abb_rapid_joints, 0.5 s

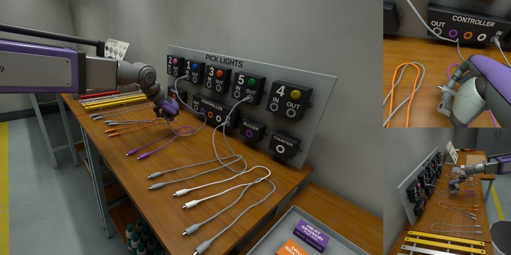R joints -5 80 61 1 -46 39, 696 87 54, 4 40 -92, 89 -44 -15, 0, tips 17 37 105, 19 57 103, 7 32 69, -8 28 63, -17 31 56. Torso joints 693. Base. Camera 287 -509 390, 61 65 -46, 75 -66 6
MoveAbsJ [-4.6,80.2,61.1,0.9,-45.5,39.4], vmax, fine, tool0;
g_MoveTo 0.0;
Set_thumb [17.3,37.4,104.7];
Set_index [19.3,56.7,102.6];
Set_middle [7.2,32.4,69.4];
Set_ring [-7.8,28.2,63.1];
Set_little [-17.0,30.5,55.6];
Set_torso [692.6];
Set_base [0.0,0.0,0.0];

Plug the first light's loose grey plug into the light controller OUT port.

MoveAbsJ [-12.0,80.7,113.5,-26.5,-54.2,94.8], vmax, fine, tool0;
Set_thumb [22.1,64.1,81.7];
Set_index [25.2,34.9,82.7];
Set_middle [7.2,32.6,69.3];
Set_ring [-8.0,27.7,61.3];
Set_little [-16.1,30.6,56.6];
